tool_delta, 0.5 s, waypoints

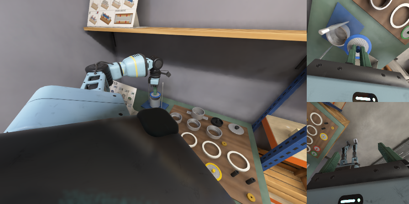R 459 115 -151, 1 100 0, 44 -1 -90, 110. L 14 395 614, 1 100 0, -16 0 -99, 13. Base. Head 64 38. Camera 598, 0 62 79, 100 0 0

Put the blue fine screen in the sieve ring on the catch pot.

R501500500 L488415538501499500495 B500500500 E500500
